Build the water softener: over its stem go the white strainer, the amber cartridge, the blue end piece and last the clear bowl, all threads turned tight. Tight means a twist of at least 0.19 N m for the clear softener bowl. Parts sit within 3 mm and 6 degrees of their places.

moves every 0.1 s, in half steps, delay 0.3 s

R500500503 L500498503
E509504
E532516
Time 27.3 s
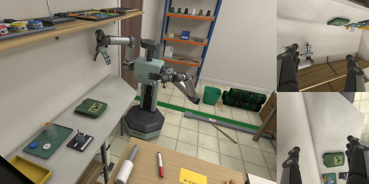C532 R426634578501600500593500463126t500425645i523574647m500574647r477574647e490595615 L536651531401513502498495400126t500576645i523426647m500426647r477426647e646702550

E565532
E598548
E622560
E634566
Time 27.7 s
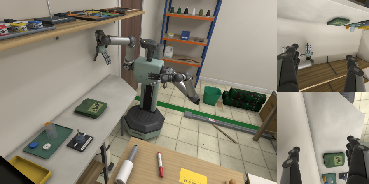C532 R426634578501600500593500463126t500425645i523574647m500574647r477574647e490595615 L536651531401513502498495400126t500576645i523426647m500426647r477426647e646702550

E631565
E614556
E584541
hold
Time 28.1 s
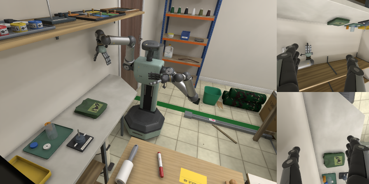C532 R427634578501600500593500463126t500425645i523574647m500574647r477574647e490595615 L536651531401513502498495400126t500576645i523426647m500426647r477426647e646702550

hold
hold
hold
hold
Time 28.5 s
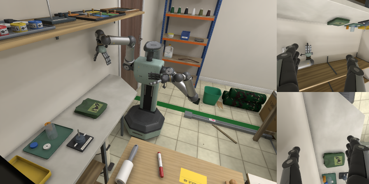C532 R427634578501600500593500463126t500425645i523574647m500574647r477574647e490595615 L536651531401513502498495400126t500576645i523426647m500426647r477426647e646702550

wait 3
B504504502
B509510506
B515517510
B521522513
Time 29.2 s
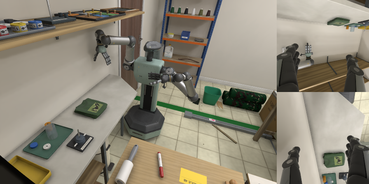C532 R427634577501600500593499463126t500425645i523574647m500574647r477574647e490595614 L536651531401513501498495400126t500576645i523426647m500426647r477426647e646702549

B526528516
B530533520
B534538522
B538542525
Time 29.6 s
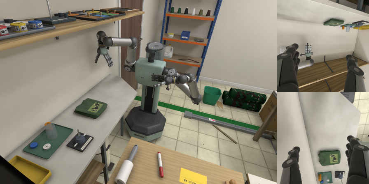C532 R435634561501600500594499467126t500425645i523574647m500574647r477574647e497596601 L546651519401513497502495400126t500576645i523426647m500426647r477426647e655702542

B541546527
B543548528
R501498503 B545550529
B546552531
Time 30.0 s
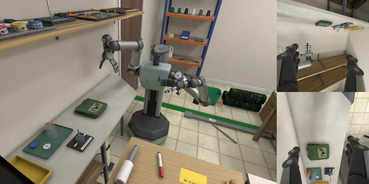C532 R453634531501600500597499474126t500425645i523574647m500574647r477574647e512595576 L567651498401513490509495401126t500576645i523426647m500426647r477426647e674702529

B546552531
B547552530
B546552530
B544549529
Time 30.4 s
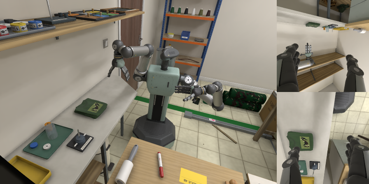C532 R478634497501600500599500483126t500425645i523574647m500574647r477574647e533595546 L595651474403513481518495402126t500576645i523426647m500426647r477426647e699702514

B542547528
L498498503 B539543525
B535539523
B532535520
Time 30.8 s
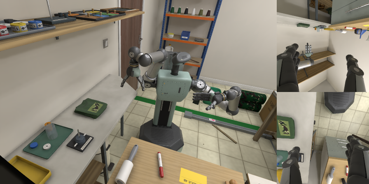C532 R506634465500600500600500492126t500425645i523574647m500574647r477574647e556595520 L624651452405513473527495404126t500576645i523426647m500426647r477426647e724702502

B527530518
B523525515
B518519512
B512513508
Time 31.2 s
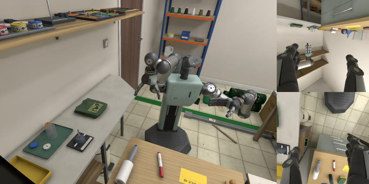C532 R527634444500600501600500498126t500425645i523574647m500574647r477574647e573595502 L646651439407513467533495406126t500576645i523426647m500426647r477426647e742702495

B506507504
hold
hold
hold
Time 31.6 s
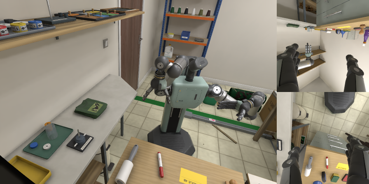C532 R537634436500600501600500501126t500425645i523574647m500574647r477574647e581595495 L655651434408513464536495407126t500576645i523426647m500426647r477426647e750702493

hold
hold
R499498501 L499496501
R496492504e498494496 L497490503e499492499
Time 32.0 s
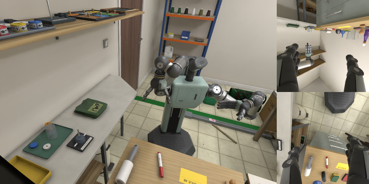C532 R536634436500600500600500501126t500425645i523574647m500574647r477574647e581595495 L655651434408513464535495407126t500576645i523426647m500426647r477426647e750702493

R496484504e498486496 L497484503e500486500
R497478503e498478496 L497478503e500478500
R499470501e498472496 L497470503e500472500
R499464501e498464496 L497462503e500464500
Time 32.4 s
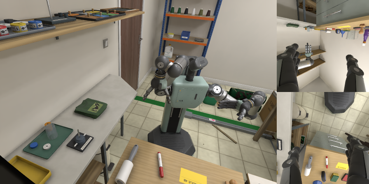C532 R536632436500600500600500501126t500425645i523574647m500574647r477574647e581594495 L655649434408513464536495407126t500576645i523426647m500426647r477426647e750700493

R497458503e500460497 L497456503e500458497
R497450503e500460497 L499450501e500454494
R497446503e501460499 L499446501e500450494
R497454503e500460497 L497454503e500456497
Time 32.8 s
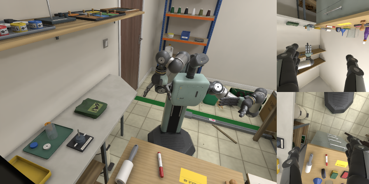C532 R536625436500600500600500501126t500425645i523574647m500574647r477574647e581586495 L655641434408513464536495407126t500576645i523426647m500426647r477426647e750693493

R497458503e498460496 L497456503e500458500
R497460503e498460496 L499458501e500460500
R497458503e498460496 L499456501e499458499
R497458503e498460496 L497458503e499460499
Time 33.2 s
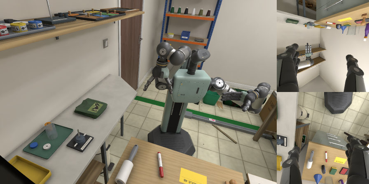C532 R536614436500600500600500501126t500425645i523574647m500574647r477574647e581577495 L655631434408513464536495407126t500576645i523426647m500426647r477426647e750682492

R497456503e498460496 L497454503e499458499
R497458503e498460496 L497458503e500460500
R499458501e498460496 L497458503e500458500
R499460501e498460496 L497458503e500460500
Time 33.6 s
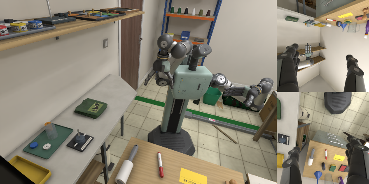C532 R536605436500600500600500501126t500425645i523574647m500574647r477574647e581568495 L655621434408513464536495407126t500576645i523426647m500426647r477426647e750673492

R497460503e498460496 L497458503e500460500
R497458503e498460496 L499458501e499460499
R497458503e498460496 L499458501e499460499
R497458503e498460496 L497456503e500458497
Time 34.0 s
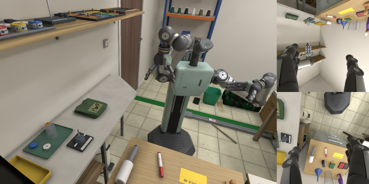C532 R536596436500600500600500501126t500425645i523574647m500574647r477574647e581559495 L655612434408513464536495407126t500576645i523426647m500426647r477426647e750664492

R497458503e498460496 L497456503e500458500
R497456503e498460496 L497456503e500456500
R497460503e498460496 L497458503e500460500
R497458503e498460496 L497456503e499458499
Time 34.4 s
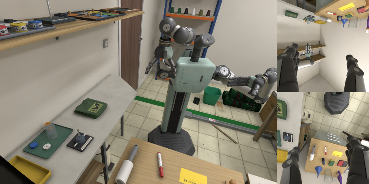C532 R536586436500600500600500501126t500425645i523574647m500574647r477574647e581549495 L655603434408513464536495407126t500576645i523426647m500426647r477426647e750655492

R497456503e498460496 L497456503e499458499
R497456503e498460496 L497456503e499458499
R497458503e498460496 L497458503e499458499
R497460503e498462496 L497460503e500460500
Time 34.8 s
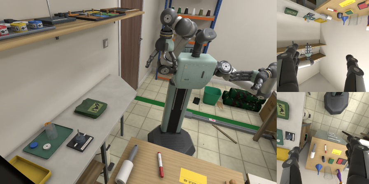C532 R536577436500600500600500501126t500425645i523574647m500574647r477574647e581540495 L655594434408513464536495407126t500576645i523426647m500426647r477426647e750646492

R497462503e498462496 L497460503e500462500
R497460503e498462496 L497458503e499460499
R497460503e498462496 L499458501e499460499
R497458503e498462496 L499458501e499460499
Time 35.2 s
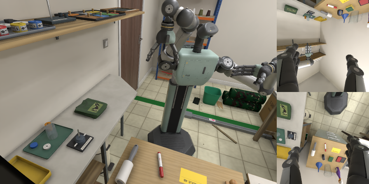C532 R536568436500600500600500501126t500425645i523574647m500574647r477574647e581531495 L655585434408513464536495407126t500576645i523426647m500426647r477426647e750637492

R497460503e498462496 L497460503e499462499
R497460503e498462496 L497458503e499460499
R497464503e497462495 L497460503e500462500
R497470503e497462495 L497468503e499468504
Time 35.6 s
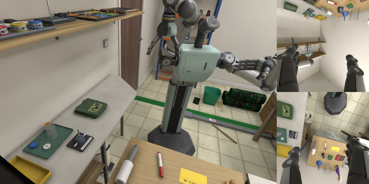C532 R536559436500600500600500501126t500425645i523574647m500574647r477574647e581522495 L655576434408513464536495407126t500576645i523426647m500426647r477426647e750628492

R497476503e497468492 L497476503e499474504
R497484503e498480493 L497482503e499482501
R497490503e498492496 L497490503
hold
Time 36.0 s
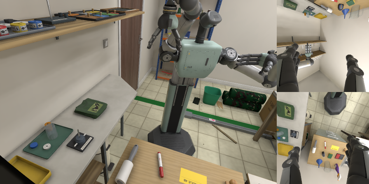C532 R536553436500600500600500501126t500425645i523574647m500574647r477574647e581514495 L655569434408513464536495407126t500576645i523426647m500426647r477426647e750621493

hold
R497498503
E492500
E472499
E442498
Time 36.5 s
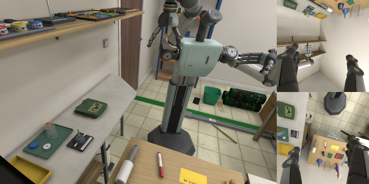C532 R536552436500600500600500501126t500425645i523574647m500574647r477574647e581513495 L655568434408513464536495407126t500576645i523426647m500426647r477426647e750620493

E409496
E380495
E360493
E348493
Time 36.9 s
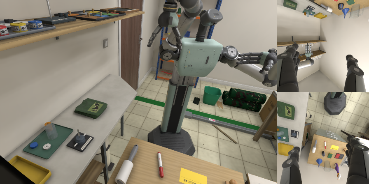C532 R536552436500600500600500501126t500425645i523574647m500574647r477574647e581513495 L655568434408513464536495407126t500576645i523426647m500426647r477426647e750620493

E347493
E356493
E375494
E402495
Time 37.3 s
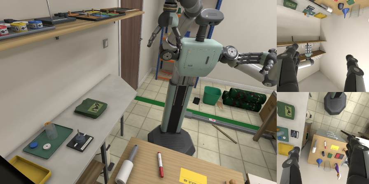C532 R536552436500600500600500501126t500425645i523574647m500574647r477574647e581513495 L655568434408513464536495407126t500576645i523426647m500426647r477426647e750620493

E436497
hold
hold
hold
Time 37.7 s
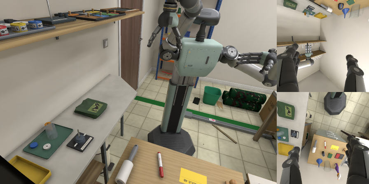C532 R536552436500600500600500501126t500425645i523574647m500574647r477574647e581513495 L655568434408513464536495407126t500576645i523426647m500426647r477426647e750620493

hold
hold
hold
R494500502 L497500502
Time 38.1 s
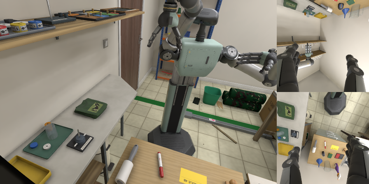C532 R536552436500600500600500501126t500425645i523574647m500574647r477574647e581513495 L655568434408513464536495407126t500576645i523426647m500426647r477426647e750620493

R484504492510494503500t500503500i500496500m500496500r500496500 L490508500510496503500t500496500i500504500m500504500r500504500
R472508481520484508500t500507500i500493500m500493500r500493500 L484518495522490506500t500493500i500508500m500508500r500508500
R454512467531476512500t500510500i500490500m500490500r500490500 L475532489535484511500t500490500i500510500m500510500r500510500
R440516457539470516500t500510500i500490500m500490500r500490500e491546423 L469542485545480514500t500489500i500510500m500510500r500510500
R436520452544466520500t500509499i500490499m500490499r500490499e487556418 L465546483549478516500t500491500i500510500m500510500r500510500
R433520452546464519500t500507499i500490499m500490499r500490499e485566415 L465546486550478518500t500492500i500510500m500510500r500510500
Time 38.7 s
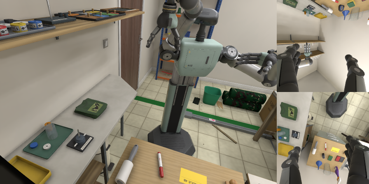C532 R532553434496599511600503509121t500430645i523568647m500568647r477568647e580517487 L653571433409514461540507409120t500571645i523432647m500432647r477432647e749622492

R433520455546464519500t500506500i500489500m500489500r500489500 L465548486550478518500t500494500i500511500m500511500r500511500
R433520455546464519500t500506500i500489500m500489500r500489500 L465548486552476517500t500494500i500511500m500511500r500511500
R434520454546464519500t500508500i500494500m500494500r500494500 L465548486552476517500t500493500i500511500m500511500r500511500
R436522455546462519500t500509500i500495500m500495500r500495500 L465546486552478517500t500492499i500509500m500509500r500509500
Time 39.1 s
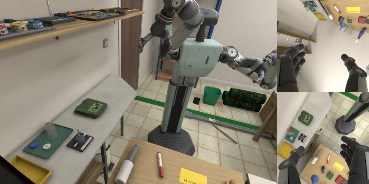C532 R518557423477589540593508536097t500440645i523555646m500555646r477555646e577531469 L646582429414518453550545426097t500560646i523445647m500445647r477445647e745626490

R434522456547462520500t500509500i500495500m500495500r500495500 L467546485553478519500t500491499i500505500m500505500r500505500
R434522456545464522500t500509500i500496500m500496500r500496500 L467546485553476519500t500491500i500503500m500503500r500503500
R435522458544464520500i500495500m500495500r500495500 L467546485552476517500t500497500i500501500m500501500r500501500e481486467
R435522458546464519500t500498499i500499500m500499500r500499500 L465546483552476517500t500493500i500506499m500506499r500506499e484484467
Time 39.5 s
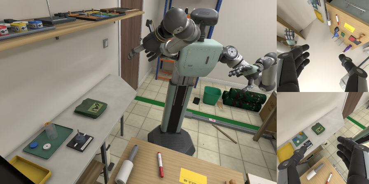C532 R503561412452566558578503562081t500447645i523546646m500546646r477546646e571548455 L639593424419527447552575459078t500553645i523457647m500457647r477457647e741627484

R435522458547464520500t500500499 L468546483552476517500t500501500i500501500m500501500r500501500e483482470
R435522458546464519500i500500501m500500501r500500501 L468546483552478517500t500498500e482484471
R435522461546462519500t500514500i500493500m500493500r500493500 L468546483553478519500t500496500i500501500m500501500r500501500e476490470
R435522461547462520500t500501500i500501500m500501500r500501500 L467548485553476519500t500483498i500508499m500508499r500508499e479486471
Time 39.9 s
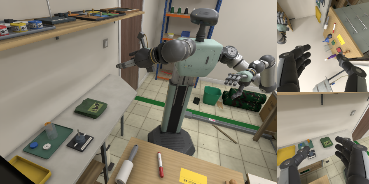C532 R488565402428536559559488580072t500452645i523542646m500542646r477542646e568563448 L632604420425537446543590502068t500546645i523460646m500460646r477460646e737624478

R436520460547464520500t500501501i500502500m500502500r500502500 L468546483552476517500t500500499i500499500m500499500r500499500e473490470
R434520459546464519500t500497500 L467546482552476517500t500499500i500498500m500498500r500498500e470502472
R430522462546462519500t500499500 L465548483553476519500t500505500i500495500m500495500r500495500e475496476
R431520463546462519500 L468546483550476518500e475498479
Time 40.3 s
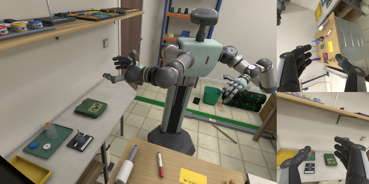C532 R474569392410505544540465585065t500457645i523540647m500540647r477540647e570579445 L625615416428548450527586544057t500539645i523464646m500464646r477464646e733621471

R431518463546462519500 L470546482550478518500
R433516465544464520500 L470546482550478518500
R435516465543466518500 L469544485549478516500
R441514469539468516500 L472538486543480516500
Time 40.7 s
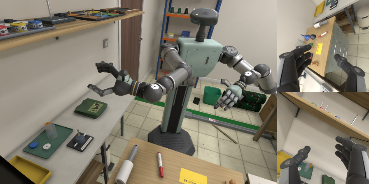C532 R459574382403482515524440576070t500456645i523543647m500543647r477543647e569597445 L618626411428556458505564577065t500542645i523459646m500459646r477459646e726622467

R455508478529474513500 L480530490533486511500
R470502489520482510500 L489520495522490506500
R487496499 L497506500
L501500502501500502500
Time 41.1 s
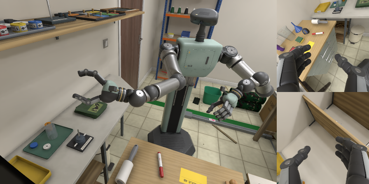C532 R445578373406470484516421559070t500456645i523543647m500543647r477543647e562611446 L612636407427560468486533593066t500542645i523459646m500459646r477459646e719626464

L502498503
hold
hold
hold
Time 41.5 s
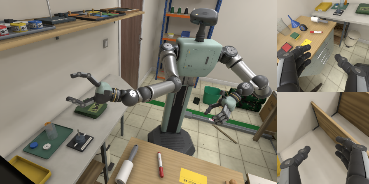C532 R443578371408468477515418555070t500456645i523543647m500543647r477543647e561613447 L611637406426560470483526595066t500542645i523459646m500459646r477459646e718627464

R501496504 L501496504
R500494507
L501496504
hold
hold
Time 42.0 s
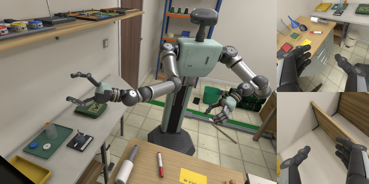C532 R443578372408468477515418555070t500456645i523543647m500543647r477543647e561613447 L611637407426560470483526595066t500542645i523459646m500459646r477459646e718627464

hold
R501498504
R496496505498496501500
R490494507496494501500
R485492511493490500500e484514505
R481492514492486499500e479524508
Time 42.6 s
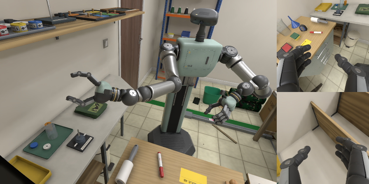C532 R442577372408467477515418556070t500456645i523543647m500543647r477543647e561613447 L611637407426560470483526595066t500542645i523459646m500459646r477459646e718627464

R479490515490482500500e475528510
R479488515489478498500e472532513
R482486516486476495500e469536515
R488486514485472493500e465542520
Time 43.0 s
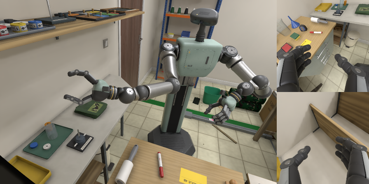C532 R439576374410466471510421561070t500456645i523543647m500543647r477543647e557618449 L611637407426560470483526595066t500542645i523459646m500459646r477459646e718627464

R497484512486468491500e463546524
R505488511487466485500e461548528
R520492508489466481500e460550534
R536498501491464477500e458550538
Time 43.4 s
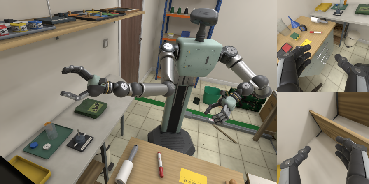C532 R435573376416466457494428569070t500456645i523543647m500543647r477543647e550627453 L611637407426560470483526595066t500542645i523459646m500459646r477459646e718627464

R550506498493464470500e458548540
R564518496497466465500e458548545
R577530494499468461500e458546548
R590546494501470457500e459544552
